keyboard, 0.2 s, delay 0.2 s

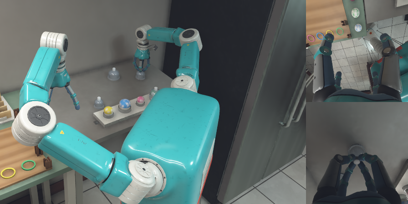R 28 969 1710, 0 100 0, -13 0 -99, 13, tips 0 -14 123, 14 0 124, 0 12 124, -13 0 124. L -254 722 1008, 0 100 0, 33 0 94, 126, tips 0 73 123, 73 0 123, 0 -73 123, -73 0 123. Base. Camera 1023, 5 57 82, 100 -10 0

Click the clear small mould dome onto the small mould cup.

R> a2 r12 s4 x13 thumb 0 16 -11 index -23 0 -17 middle 0 -23 -20 ring 22 0 -18
